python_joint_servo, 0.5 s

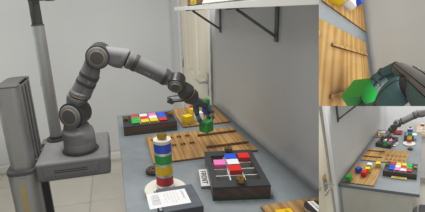R joints 25 22 16 99 23 23 -72, 581 -63 1038, 20 -28 -94, 82 58 0, 36, tips 12 14 104, 18 63 105, 3 63 105. Torso joints 594. Base. Camera 223 -1306 1493, 13 95 -28, 99 -16 -7
arm.servo_j([0.437, 0.389, 0.284, 1.721, 0.404, 0.401, -1.261])
arm.gripper.move(0.036)
arm.move_thumb(0.012, 0.014, 0.104)
arm.move_index(0.018, 0.063, 0.105)
arm.move_middle(0.003, 0.063, 0.105)
torso.move(0.594)
base.move(0.000, 0.000, 0.000)

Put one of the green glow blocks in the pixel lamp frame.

arm.servo_j([0.479, 0.525, 0.044, 1.501, 0.330, 0.427, -1.036])
arm.gripper.move(0.021)
arm.move_thumb(0.013, 0.028, 0.102)
arm.move_index(0.017, 0.054, 0.103)
arm.move_middle(0.003, 0.058, 0.104)
